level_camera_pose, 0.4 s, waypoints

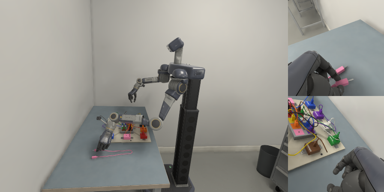R -92 520 1606, 9 99 -11, -75 0 -66, 11, tips 15 29 124, 15 66 125, 6 43 74, -10 40 66, -22 39 60. L -278 647 909, -42 91 -2, -6 0 100, 1, tips 15 -34 124, 16 -57 126, 6 -44 69, -10 -40 61, -21 -40 55. Base. Camera 1485, 1 27 96, 100 -5 0
R477630651509599489425500434011t500500500i500500500m500500500r500500500l500500500 L431662477458591498494500600001t500500500i500500500m500500500r500500500l500500500 B500500500

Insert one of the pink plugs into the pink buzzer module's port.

L442657485479597508538500592000t501491497i501509497m500500495r500500497l500499497
